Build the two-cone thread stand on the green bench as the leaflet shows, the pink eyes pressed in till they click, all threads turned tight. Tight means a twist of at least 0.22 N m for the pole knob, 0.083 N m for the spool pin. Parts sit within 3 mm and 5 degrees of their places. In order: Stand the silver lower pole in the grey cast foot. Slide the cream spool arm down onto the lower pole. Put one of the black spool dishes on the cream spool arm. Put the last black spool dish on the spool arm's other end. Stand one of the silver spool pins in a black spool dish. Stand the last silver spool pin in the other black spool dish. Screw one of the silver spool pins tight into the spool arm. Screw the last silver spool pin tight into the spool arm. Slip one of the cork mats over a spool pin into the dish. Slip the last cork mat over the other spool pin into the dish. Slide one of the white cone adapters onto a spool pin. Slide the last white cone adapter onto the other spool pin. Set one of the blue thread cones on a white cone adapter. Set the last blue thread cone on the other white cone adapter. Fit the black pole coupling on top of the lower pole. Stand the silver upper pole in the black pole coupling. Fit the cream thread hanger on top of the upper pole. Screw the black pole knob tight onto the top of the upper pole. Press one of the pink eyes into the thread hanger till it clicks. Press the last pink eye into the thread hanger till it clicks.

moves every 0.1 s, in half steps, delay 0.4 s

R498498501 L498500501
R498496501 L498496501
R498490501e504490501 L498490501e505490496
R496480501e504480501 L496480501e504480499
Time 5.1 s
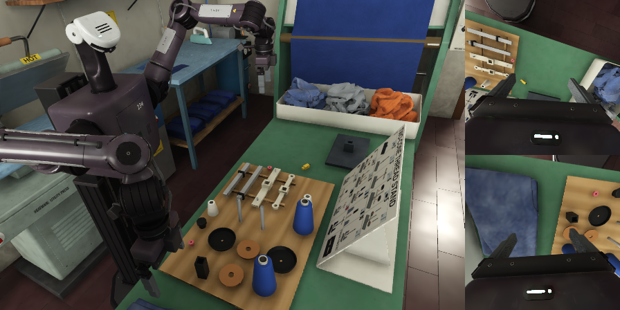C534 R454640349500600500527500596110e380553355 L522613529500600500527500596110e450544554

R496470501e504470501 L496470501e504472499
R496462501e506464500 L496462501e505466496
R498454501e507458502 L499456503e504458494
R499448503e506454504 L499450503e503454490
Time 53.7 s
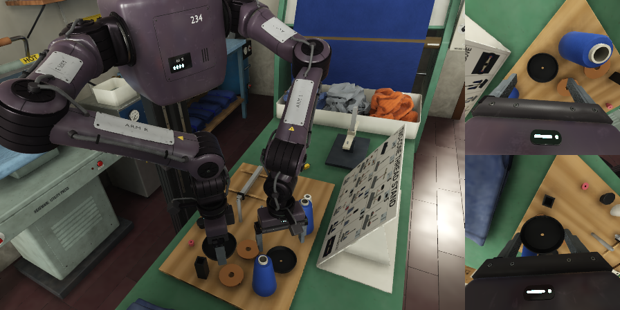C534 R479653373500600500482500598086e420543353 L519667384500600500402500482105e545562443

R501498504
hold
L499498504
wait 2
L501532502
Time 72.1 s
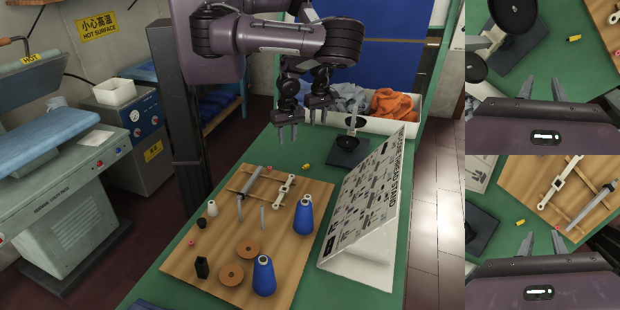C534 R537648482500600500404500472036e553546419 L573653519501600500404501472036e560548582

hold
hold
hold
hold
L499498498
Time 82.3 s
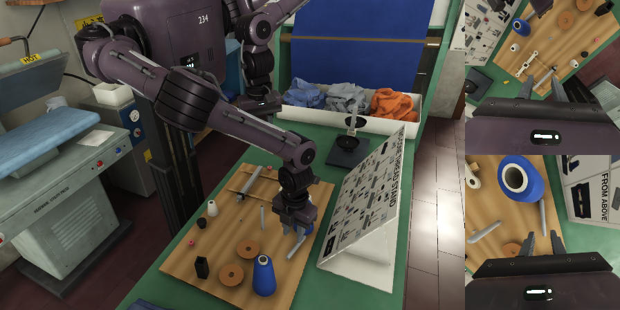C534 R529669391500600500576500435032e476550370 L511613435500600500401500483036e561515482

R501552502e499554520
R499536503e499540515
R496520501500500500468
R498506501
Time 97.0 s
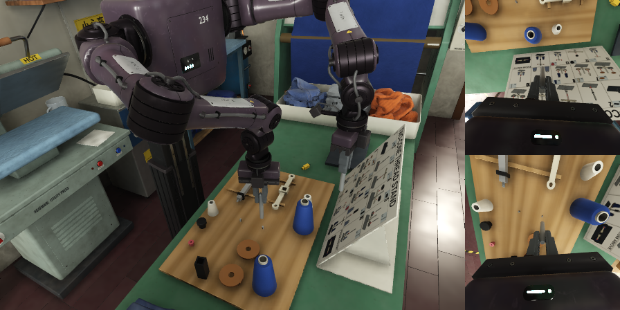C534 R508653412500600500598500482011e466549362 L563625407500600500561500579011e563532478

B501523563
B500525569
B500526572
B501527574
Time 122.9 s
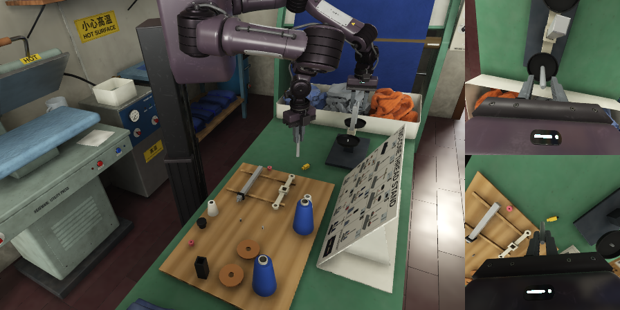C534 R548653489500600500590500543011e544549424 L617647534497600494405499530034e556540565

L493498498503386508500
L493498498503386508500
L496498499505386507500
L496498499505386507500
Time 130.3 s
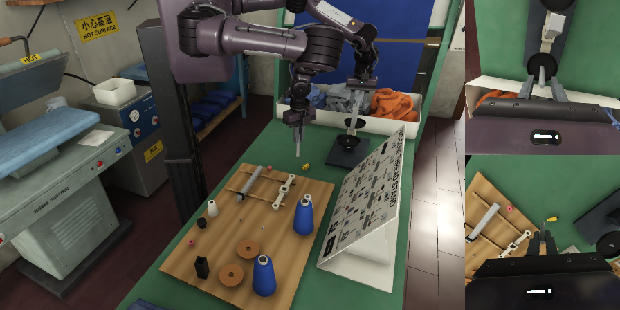C534 R548653489500600500590500543011e544549424 L617647534497600494407499536035e556541566

L496498499501450504500
L496498501504422505500
L494498502504398505500
L494498500503388508500
L494498500503386508500
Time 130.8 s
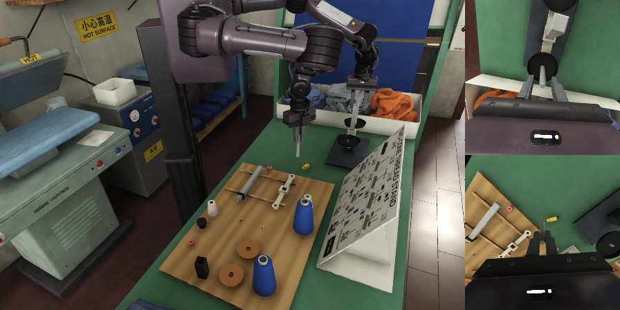C534 R548653489500600500590500543011e544549424 L617647534497600494404499529035e556541566

L493498498505386507500
L494498500505386507500
L494498500503386508500
L495498498503386508500
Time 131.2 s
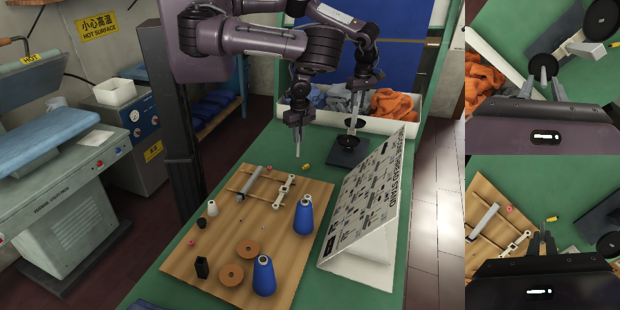C534 R548653489500600500590500543011e544549424 L617647534497600493409494460035e556546567

L495498498505388509500
L495498498505388509500
L495498498505386507500e500508483
L494500500505386507500
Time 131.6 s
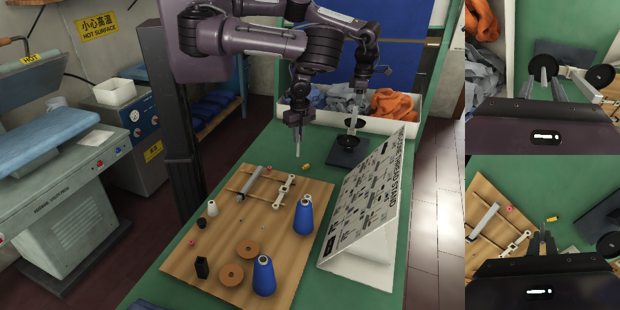C534 R548653489500600500590500543011e544549424 L617646534497600493473493404035e555551568

L496496499503386508500e502500487
L494498500503386508500
L498496501505386507500e500500483
L496500501505384507500
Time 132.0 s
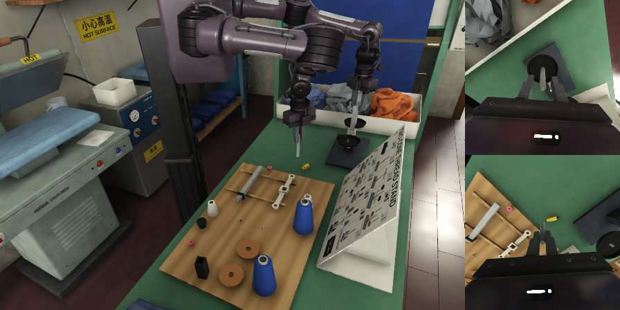C534 R548653489500600500590500543011e544549424 L617647533496600494555497417035e555554566

L497496499505386507500
L492498501503386508500e502506489
L494498500503386508500e500500489
L494498502503386508500
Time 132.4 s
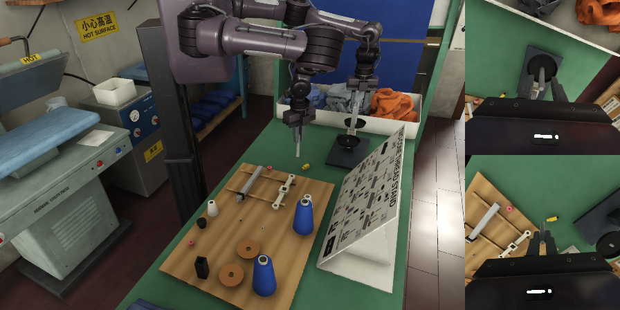C534 R548653489500600500590500543011e544549424 L617647533496600493599503488035e555554566

L494498502503386508500
L495498504505386509500
L494498502505386509500
L492498501503390508465
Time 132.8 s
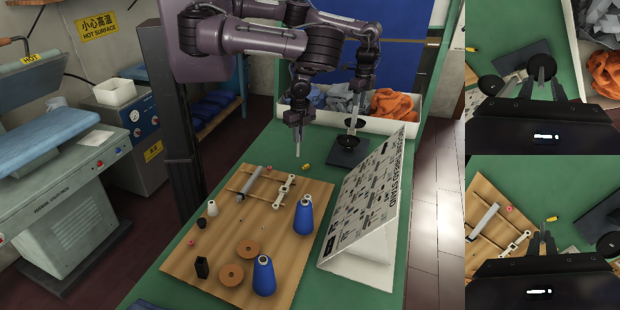C534 R548653489500600500590500543011e544549424 L617647533497600493573507568035e554555566

L494498500501414504500
L492498501501444504500
L492496501501472502500
L494496500
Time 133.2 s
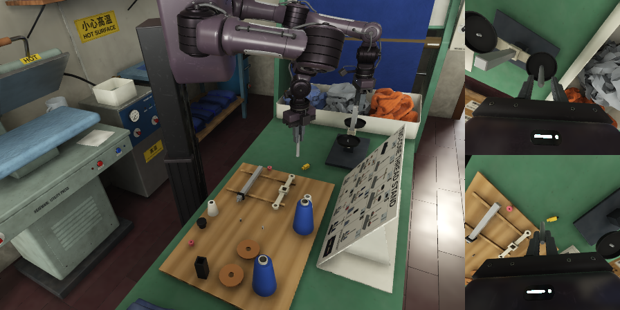C534 R548653489500600500590500543011e544549424 L617647534496600493494506600035e554558565

hold
hold
hold
hold
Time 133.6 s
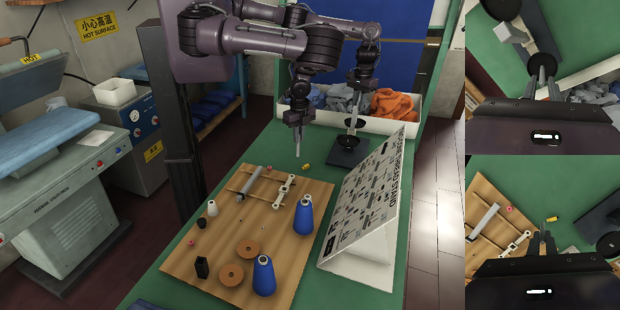C534 R548653489500600500590500543011e544549424 L617647534497600493450504586015e553560566

L496498499499524498500
L496498499499550496500
L494498500498578494500
L494498500497602492500
L494496500497614491500e507484491
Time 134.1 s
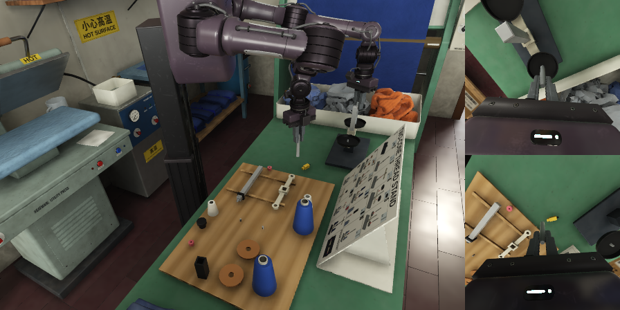C534 R548653489500600500590500543011e544549424 L617647534497600493450505586011e553560566

L494496500497614491500e509476490
L492496501497614492500
L492496503499614492500
L492496503497614492500
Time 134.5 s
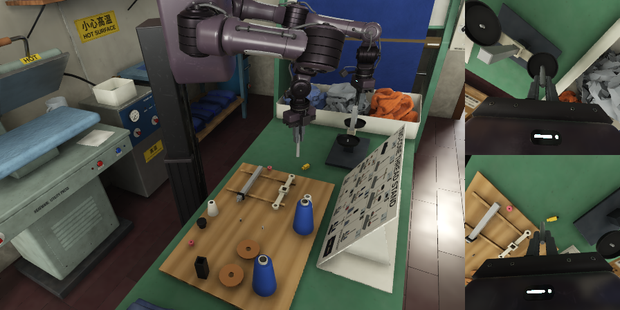C534 R548653489500600500590500543011e544549424 L617647533497600492504508600011e554559566

L493496505497614492500e503478486
L493496505497614492500
L494496507497616492500
L496496506497616491500
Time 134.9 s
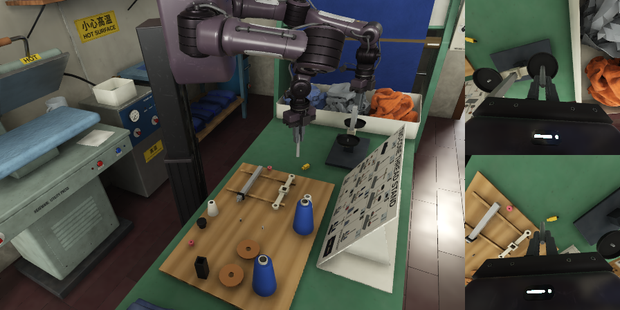C534 R548653489500600500590500543011e544549424 L617647533496600492572508569011e555554566

L496496506497610492500
L496496508500584494500
L496496508501554496500
L498496507499528498500
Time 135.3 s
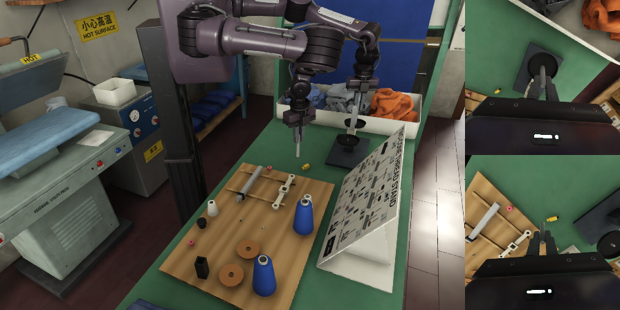C534 R548653489500600500590500543011e544549424 L617647532496600492597502478011e555549566

hold
hold
L498496505501518497500
L498496505501544496500
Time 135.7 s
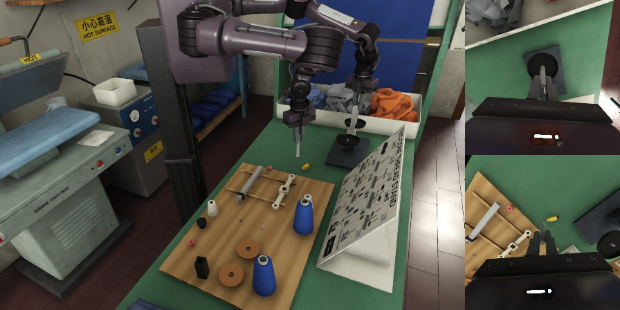C534 R548653489500600500590500543011e544549424 L616647533496600493564497423011e556546566

L498496507498570494500
L498496507497590492500e501496491
L498496505499600492500e500504489
L498496505497598492500e500506489
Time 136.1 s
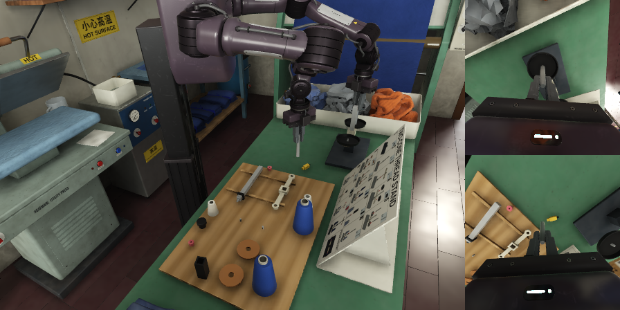C534 R548653489500600500590500543011e544549424 L616647533495600493559497419011e556545566

L499496504498578494500
L499496504499552496500
L497496503501524496500e502506493
L497496503501508497500
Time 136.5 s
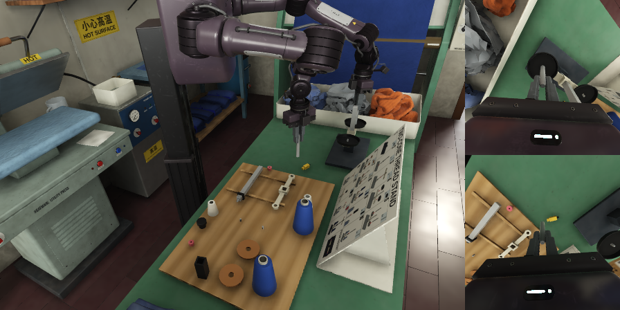C534 R548653489500600500590500543011e544550424 L616647533496600493505493400011e556543566

hold
hold
L499498503499512498500
L499498503501530497500e500508487
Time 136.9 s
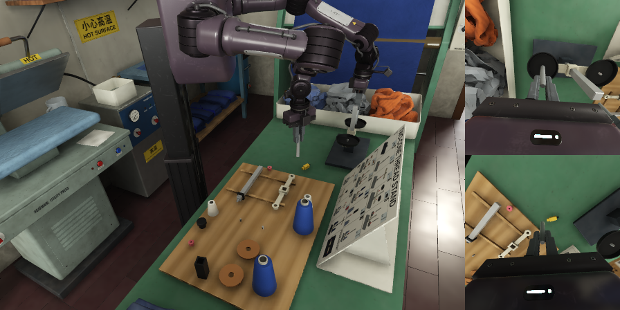C534 R548653489500600500590500543011e544549424 L616647534496600493455492411011e556543566

L497496503501550496500
L497496503500562494500e502508493
L497498503499554496500
L497498503499536498500
